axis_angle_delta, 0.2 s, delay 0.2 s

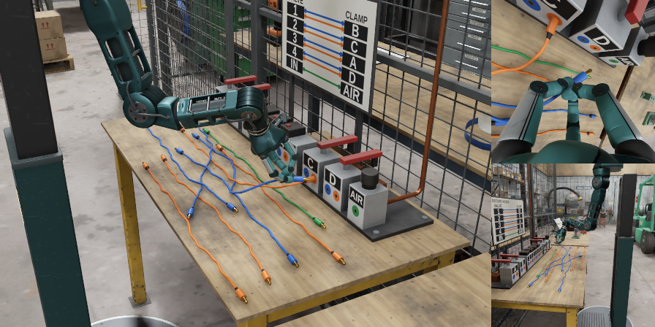R 471 -224 927, 46 -29 -84, -10 -96 28, 5, tips 0 -8 152, -10 -6 133, -10 6 151. Base. Camera -180 -1374 1605, 37 82 -44, 91 -42 -2

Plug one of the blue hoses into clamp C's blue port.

position: 1.3 4.5 -0.7; rotation: 0.03 0.02 1.00 17.7; gripper: 0.1; thumb: 0.0 1.6 -0.9; index: 0.1 0.1 0.1; middle: 1.7 -0.9 -1.1
base: 0.0 0.0 0.0
